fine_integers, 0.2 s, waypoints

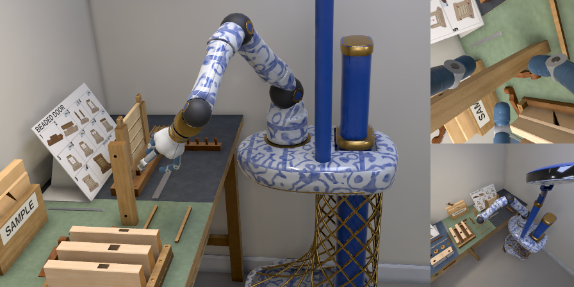R 420 397 203, 65 -27 -71, -32 75 -57, 57, tips 0 -37 146, 32 18 146, -31 18 147. Base. Camera -50 1715 908, 19 -88 -43, -98 -17 -8
42021,39659,20292,-6944,23634,-6283,5685,0,-3657,14638,3173,1802,14643,-3146,1793,14653,0,0,0

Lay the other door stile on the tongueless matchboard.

42383,40283,17197,-7529,20042,-8364,5703,0,-3671,14642,3164,1798,14604,-3123,1782,14705,3,-5,1
